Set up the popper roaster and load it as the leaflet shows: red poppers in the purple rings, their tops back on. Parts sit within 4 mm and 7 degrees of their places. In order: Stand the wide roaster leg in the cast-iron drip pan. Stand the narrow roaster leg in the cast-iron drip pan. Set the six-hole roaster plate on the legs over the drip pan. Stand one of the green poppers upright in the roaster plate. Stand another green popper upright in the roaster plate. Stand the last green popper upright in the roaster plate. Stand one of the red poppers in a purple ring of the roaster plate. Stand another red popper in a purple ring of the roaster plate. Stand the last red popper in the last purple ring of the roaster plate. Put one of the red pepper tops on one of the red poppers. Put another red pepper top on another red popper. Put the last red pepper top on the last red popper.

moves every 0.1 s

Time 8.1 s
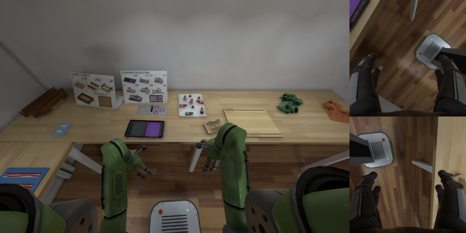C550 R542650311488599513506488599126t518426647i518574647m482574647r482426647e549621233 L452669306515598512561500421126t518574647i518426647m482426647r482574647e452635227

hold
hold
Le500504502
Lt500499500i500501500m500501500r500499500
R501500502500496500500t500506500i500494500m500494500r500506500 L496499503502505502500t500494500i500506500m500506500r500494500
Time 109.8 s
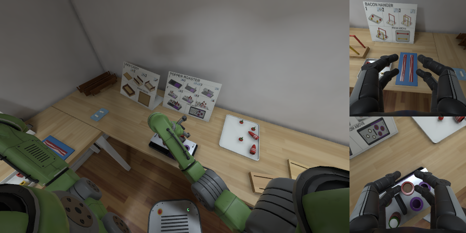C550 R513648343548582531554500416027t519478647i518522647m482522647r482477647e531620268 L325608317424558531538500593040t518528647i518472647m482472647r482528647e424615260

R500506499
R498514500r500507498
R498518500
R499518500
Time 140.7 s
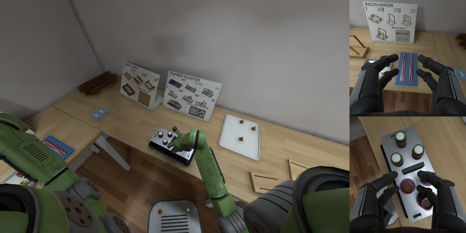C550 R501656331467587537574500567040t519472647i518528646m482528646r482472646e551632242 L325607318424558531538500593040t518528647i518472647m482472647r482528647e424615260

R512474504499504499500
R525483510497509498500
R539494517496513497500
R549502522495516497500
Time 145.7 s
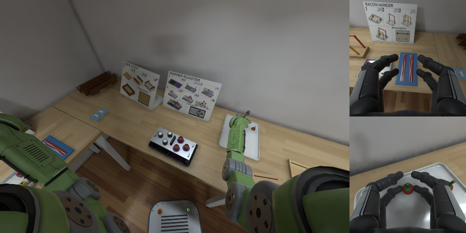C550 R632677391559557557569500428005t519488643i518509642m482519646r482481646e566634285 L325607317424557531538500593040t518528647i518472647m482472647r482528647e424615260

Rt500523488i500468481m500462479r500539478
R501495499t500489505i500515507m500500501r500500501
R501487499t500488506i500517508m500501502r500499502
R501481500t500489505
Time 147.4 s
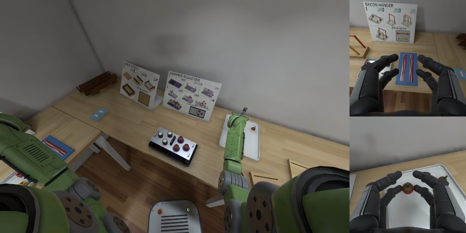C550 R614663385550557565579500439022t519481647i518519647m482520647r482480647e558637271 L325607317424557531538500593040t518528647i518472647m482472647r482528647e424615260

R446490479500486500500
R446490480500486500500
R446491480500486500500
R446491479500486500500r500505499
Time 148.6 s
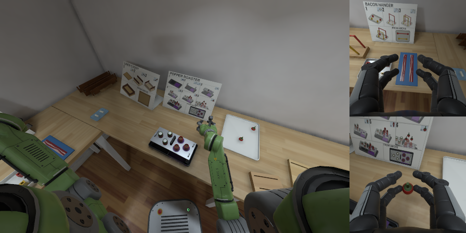C550 R546651361508556582600499491022t519481647i518519647m482520647r482480647e550638236 L325607318424558531538500593040t518528647i518472647m482472647r482528647e424615260

R446490480500486501500m500493498
R446490480500486501500
R446490480500486500500
R450492481500486500500
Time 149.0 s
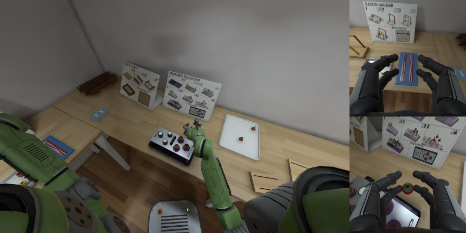C550 R523647353493556582599498510022t519481647i518519647m482520647r482480647e554637233 L325607318424558531538500593040t518528647i518472647m482472647r482528647e424615260

R455496483500488501500r500508498
R467502487500491501500
R481510492500494501500
R493512496
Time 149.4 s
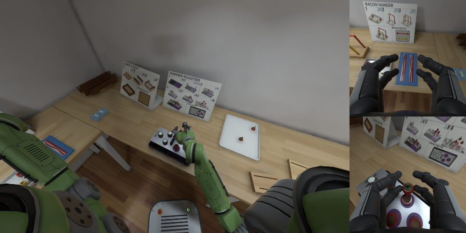C550 R509647348483556581598498522022t519481647i518519647m482520647r482480647e556637233 L325607318424558531538500593040t518528647i518472647m482472647r482528647e424615260

hold
Rm500492498r500508498
R501500499
Rm500492497
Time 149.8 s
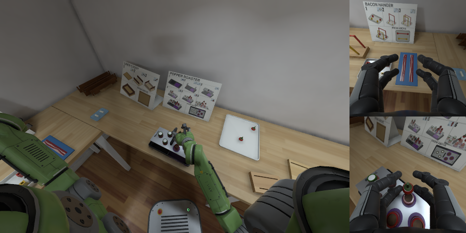C550 R508649348481556580597499524022t519481647i518519647m482520647r482480647e556637233 L325607318424558531538500593040t518528647i518472647m482472647r482528647e424615260

R501501496
R503504492
R504507489
R504508490
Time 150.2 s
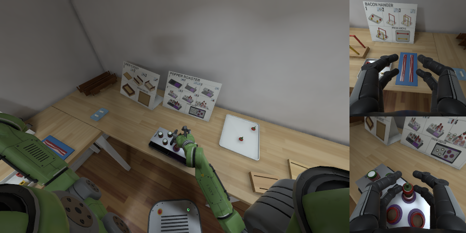C550 R509651345481556580597499524022t519481647i518519647m482519646r482480647e558637230 L325607318424558531538500593040t518528647i518472647m482472647r482528647e424615260

R503508492m500492498r500509497
R502507496
R501506499
R501506500m500491497r500509497
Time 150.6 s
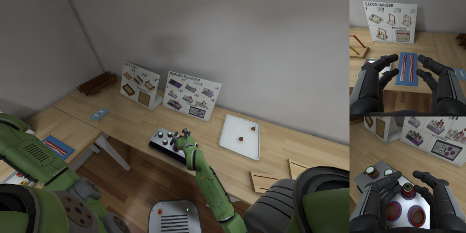C550 R509654344481556581597499524022t519481647i518519647m482520647r482481647e559637228 L325607318424558531538500593040t518528647i518472647m482472647r482528647e424615261

R501505499
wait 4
Rm500490497
hold
R502500499
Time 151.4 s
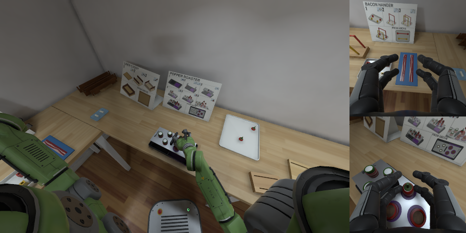C550 R509656344481556580597499524022t519481647i518519647m482520647r482481647e559637228 L325607318424558531538500593040t518528647i518472647m482472647r482528647e424615260

hold
Rr500510497
hold
Rt500498500i500503500m500493498r500507497
Rt500492500i500509500m500499499r500500498
Rt500491500i500510500m500503499r500497498
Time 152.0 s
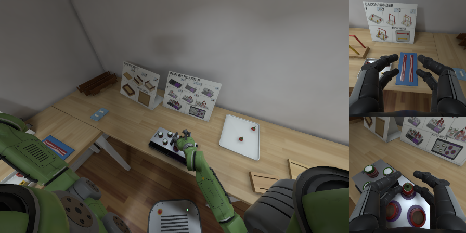C550 R510656344481556580597499524028t519478647i518522647m482520647r482480646e559637228 L325607318424558531538500593040t518528647i518472647m482472647r482528647e424615260

Rm500504499r500496499
Rm500505499r500495499
Rm500506501r500494501
Rm500505501
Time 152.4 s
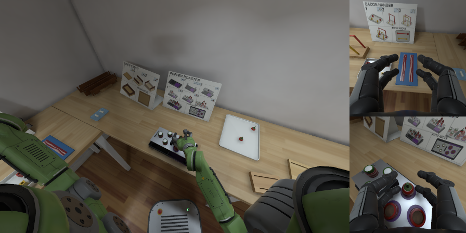C550 R510656344481556580597499524041t519471647i518529647m482525646r482475645e559637228 L325607318424558531538500593040t518528647i518472647m482472647r482528647e424615260

Rm500504501r500497502
R501497499r500498501
R501488499
R502479499
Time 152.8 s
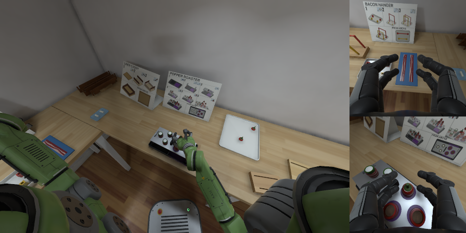C550 R510655343481556580597499524042t519471647i518529647m482529647r482471647e559637228 L325607318424558531538500593040t518528647i518472647m482472647r482528647e424615260

R509473500500503500500
R519472501500508500500
R533471502500513500500
R545472503500518500500
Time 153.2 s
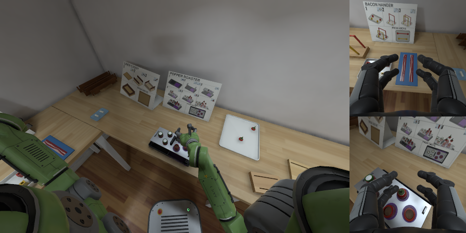C550 R517643344489556582599499514042t519471647i518529647m482529647r482471647e558635229 L325607318424558531538500593040t518528647i518472647m482472647r482528647e424615260

R553476504500521500500
R556481504500523500500
R558487505500523500500
R559494505500524500500
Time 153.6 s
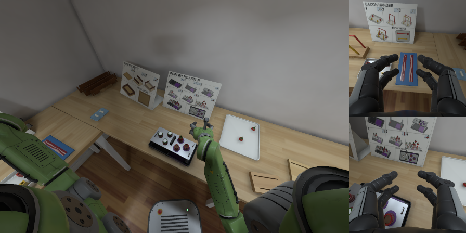C550 R539635346513556582599500485042t519471647i518529647m482529647r482471647e555634230 L325607318424557531538500593040t518528647i518472647m482472647r482528647e424615261

R560498506500525500500
R560499506500525500500
R560500505500524499500
R560500505499524499500
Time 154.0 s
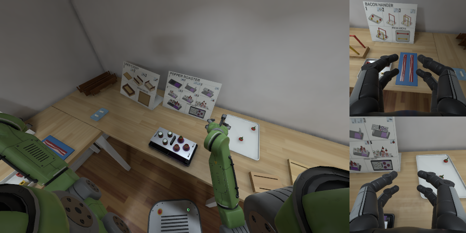C550 R564634348538557573588501453042t519471647i518529647m482529647r482471647e551634235 L325607318424558531538500593040t518528647i518472647m482472647r482528647e424615260

R560501505499525500500
R560502506500524500500
R558509506500523500500
R557517506500523499500
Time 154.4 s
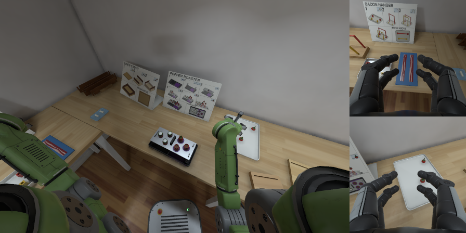C550 R589636351559558556569501427042t519471647i518529647m482529647r482471647e549634246 L325607318424558531538500593040t518528647i518472647m482472647r482528647e424615260

R553527505500521499500
R548534504500519500500
R543541504500517500500
R538543504500515500500
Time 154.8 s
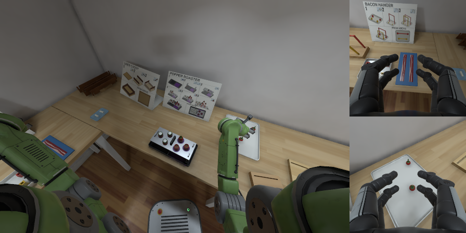C550 R609649352572558538546500411042t519471647i518529647m482529647r482471647e551636256 L325607318424558531538500593040t518528647i518472647m482472647r482528647e424615260

R529541502500512499500
R520536501500508499500
R511530500501504500500
R506522500501502500500
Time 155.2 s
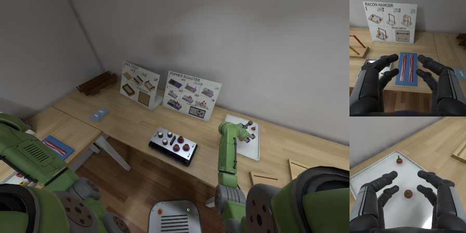C550 R618664353577557528534500406042t519471647i518529647m482529647r482471647e553639260 L325607317424557531538500593040t518528647i518472647m482472647r482528647e424615260

R502512499
hold
hold
hold
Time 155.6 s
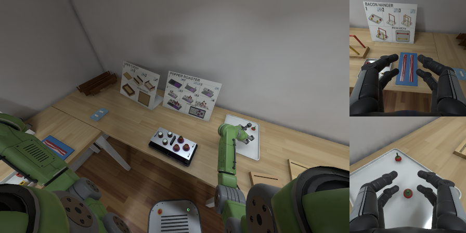C550 R618667353577557528534500406042t519471647i518529647m482529647r482471647e553639261 L325607317424557531538500593040t518528647i518472647m482472647r482528647e424615260

R500507499t500503499i500496499m500497499r500503499
R500514499t500511497i500485496m500486496r500514496
R499519499t500503499i500496499m500496499r500504499
R500519499t500509498i500487497m500487497r500513497
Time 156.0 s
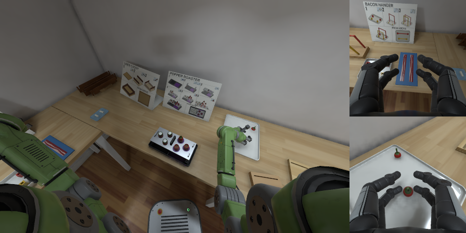C550 R618673353577557528534500406027t519478645i518521645m482521645r482479645e553640260 L325607317424557531538500593040t518528647i518472647m482472647r482528647e424615260

R500517498499500500500t500495502i500506502m500506502r500494502
R500513499i500507502
R500508499m500509503r500491503
Rm500504501r500496501
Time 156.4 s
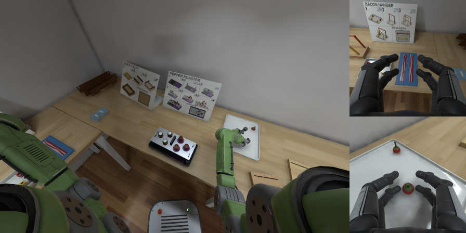C550 R618677353577557527534500406036t519474647i518526647m482526647r482475646e553641261 L325607318424558531538500593040t518528647i518472647m482472647r482528647e424615260

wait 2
Rt500504500i500497500m500497500r500502500
Rt500506500i500495500m500495500r500504500
Rt500506500i500495500
Rt500504500i500495500m500495500r500505500
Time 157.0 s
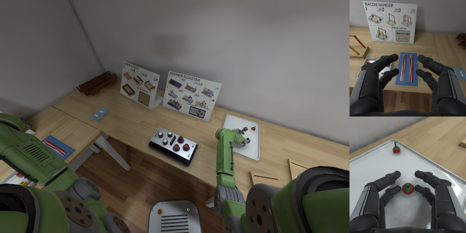C550 R618677353577557528534500406027t519479647i518522647m482523647r482477646e553641260 L325607318424558531538500593040t518528647i518472647m482472647r482528647e424615260

Ri500498500m500498500r500501500
Rt500508497i500489497m500489497r500511497
R501499499t500514494i500481492m500480492r500520492
R501492499t500498500i500501500m500499500r500503500
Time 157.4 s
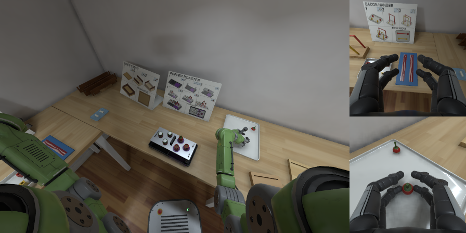C550 R618677353577557527534500406007t519488644i518511644m482519646r482480646e553641260 L325607318424557531538500593040t518528647i518472647m482472647r482528647e424615260

R501484499i500508503
R501481499r500502501
R501483499m500498500
R500490499r500503500
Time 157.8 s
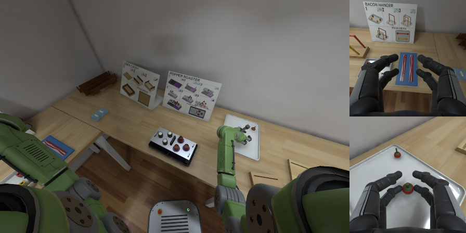C550 R618671353577557528534500406021t519481646i518518646m482521647r482479647e553640260 L325607317424557531538500593040t518528647i518472647m482472647r482528647e424615260

Rm500497500
Rr500504499
Rm500496499
hold
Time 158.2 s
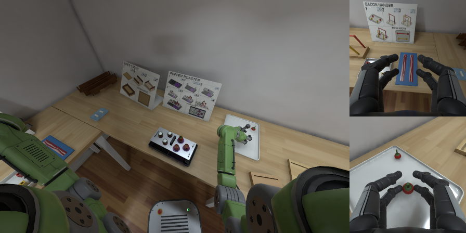C550 R618670353577557527534500406022t519481646i518519646m482521647r482480647e553640260 L325607317424557531538500593040t518528647i518472647m482472647r482528647e424615260

R500498499m500495499r500504499
R496491498500499500500
R488484496500497500500m500495498
R471482492501494500500r500505498
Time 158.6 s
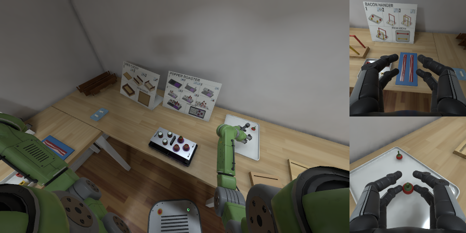C550 R614666352576557530536500407022t519481646i518519646m482520647r482480647e552639259 L325607317424557531538500593040t518528647i518472647m482472647r482528647e424615260

R456485489501491500500m500494498
R446487487500489500500
R442487487500488500500
R442486487500488500500
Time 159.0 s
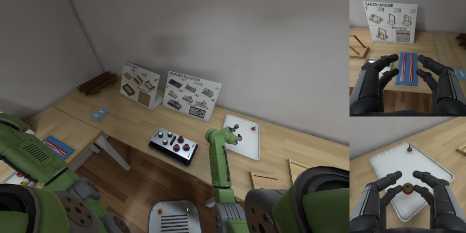C550 R592660348571557542551500414022t519481646i518519646m482520647r482480647e549639247 L325607318424557531538500593040t518528647i518472647m482472647r482528647e424615260

R443487487500487501500m500494498r500506498
R443487488500487501500m500493498
R443487487500488500500
R442487487500488500500
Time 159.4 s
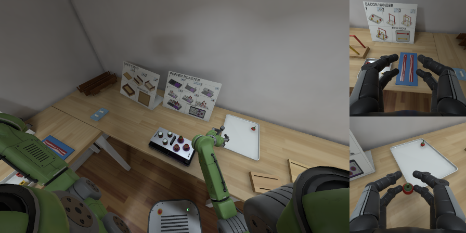C550 R568655343563557554565500424022t519481646i518519646m482520647r482480647e551637238 L325607318424558531538500593040t518528647i518472647m482472647r482528647e424615260

R442487487500488500500
R442487488500488501500
R442487487500488501500
R442486487500487501500m500492497
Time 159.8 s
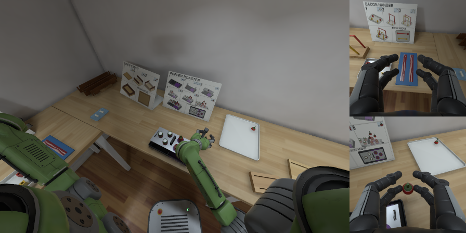C550 R544649338552556564577501436022t519481646i518519646m482520647r482480647e554635238 L325607318424558531538500593040t518528647i518472647m482472647r482528647e424615260

R444487488500487500500r500507498
R448490489500489500500
R455494490500491500500m500492498
R471504493500494501500
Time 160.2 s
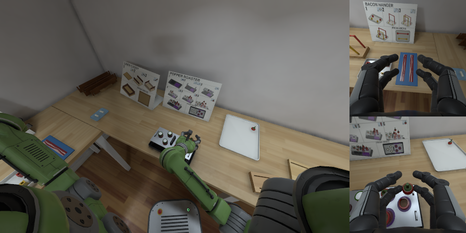C550 R523646334543556571585500448022t519481646i518519646m482520646r482480647e553634242 L325607318424558531538500593040t518528647i518472647m482472647r482528647e424615260

R486512496500496501500
R496510498
Rr500508498
hold
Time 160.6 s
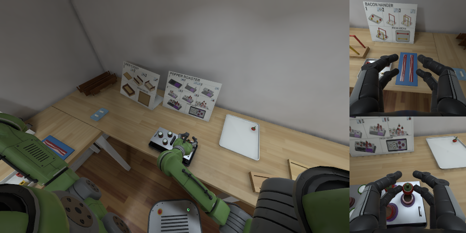C550 R521649334541556572587501450022t519481646i518519646m482520647r482480647e553635242 L325607318424558531538500593040t518528647i518472647m482472647r482528647e424615260

hold
R497503495
R494506491
R494508490m500491497r500509498
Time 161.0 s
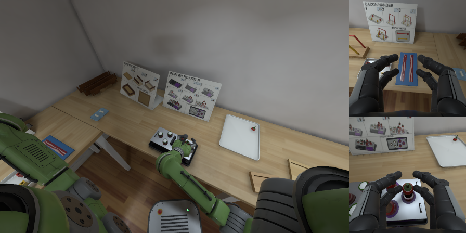C550 R519651332541556572587501450022t519481646i518519646m482520647r482480647e553635242 L325607318424558531538500593040t518528647i518472647m482472647r482528647e424615260

R497508493499500500500
R499508496
R500507498
R501507499
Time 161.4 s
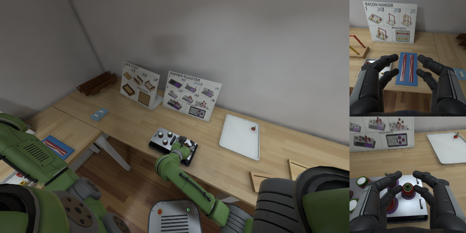C550 R518654331541557571587500450022t519481646i518519646m482520647r482480647e554636242 L325607318424558531538500593040t518528647i518472647m482472647r482528647e424615260

R501506499r500509497
hold
Rm500490497
Rr500509497
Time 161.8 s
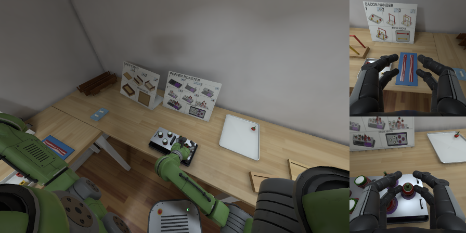C550 R518655331541557571587500450022t519481646i518519646m482520647r482480647e554636242 L325607318424558531538500593040t518528647i518472647m482472647r482528647e424615260

hold
Rt500497500i500504500m500494498r500506497
Rt500491500i500509500m500500498r500499497
Rt500491500i500509500m500503498r500497498
Ri500507500m500504499r500495499
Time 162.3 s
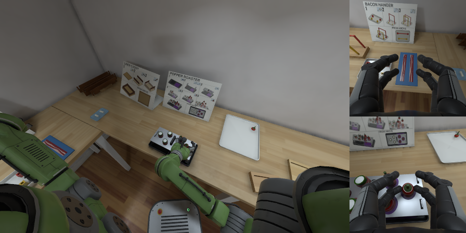C550 R518655331541557571587500450036t519473646i518526646m482521645r482479645e554636242 L325607318424558531538500593040t518528647i518472647m482472647r482528647e424615260

R501500499m500505500r500495500
Rm500506501r500494501
Rm500505501
Rr500497501
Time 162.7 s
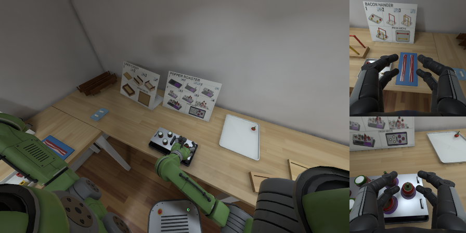C550 R518656331541557571587500450042t519471646i518529647m482527646r482473646e554636242 L325607318424558531538500593040t518528647i518472647m482472647r482528647e424615260

R501498499m500502501
R501489499r500499501
R503479499
R513478503500502500500
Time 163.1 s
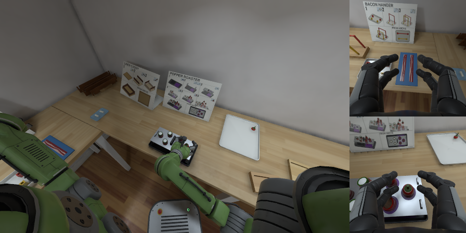C550 R518652330541557571587500450042t519471646i518529647m482529647r482471647e554635242 L325607318424558531538500593040t518528647i518472647m482472647r482528647e424615260

R526485508500504500500
R541495513500507500500
R551501516501508500500
R557505518501509499500
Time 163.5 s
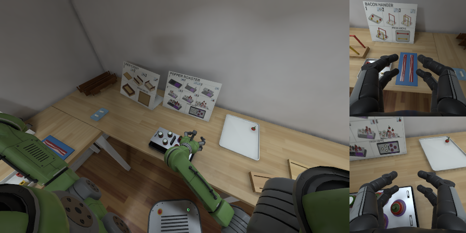C550 R530648335545557568583500444042t519471646i518529647m482529647r482471647e555635240 L325607318424558531538500593040t518528647i518472647m482472647r482528647e424615260

R558506518500509499500
R558506518500509500500
R558505518501509500500
R558506519501509500500
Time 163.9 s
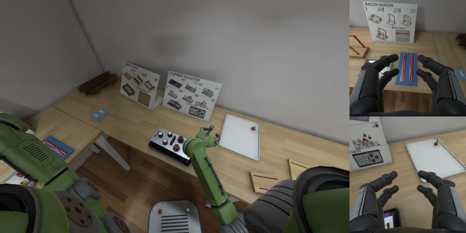C550 R557651343555557561575500433042t519471646i518529647m482529647r482471647e553636237 L325607318424558531538500593040t518528647i518472647m482472647r482528647e424615260

R558506519501509500500
R558506519500509499500
R558506519500509499500
R557505519501509500500
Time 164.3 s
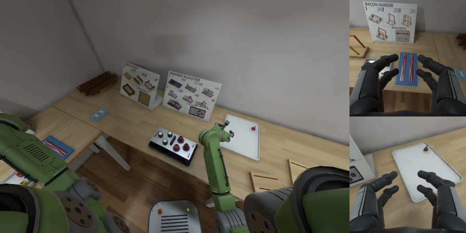C550 R577653350561557555567500425042t519471646i518529647m482529647r482471647e549638244 L325607318424558531538500593040t518528647i518472647m482472647r482528647e424615260

R558506519501509500500
R558506519500509500500
R558505519500509499500
R558505519500509499500
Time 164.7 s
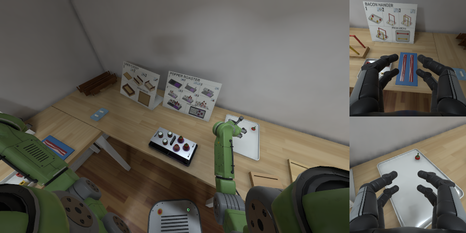C550 R604656359568557545555500417042t519471646i518529647m482529647r482471647e551638257 L325607318424558531538500593040t518528647i518472647m482472647r482528647e424615260

R557506519501509500500
R557506519501509500500
R557505519500508500500
R557505519500508500500
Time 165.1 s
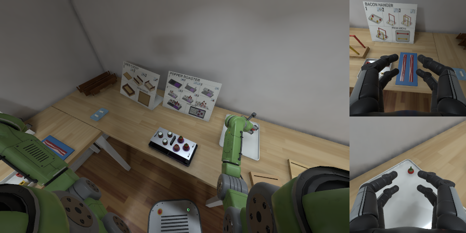C550 R627659367574557536544500410042t519471646i518529647m482529647r482471647e558635272 L325607317424558531538500593040t518528647i518472647m482472647r482528647e424615260

R555506518500508500500
R548509516501507500500
R537512512501506500500
R523516507
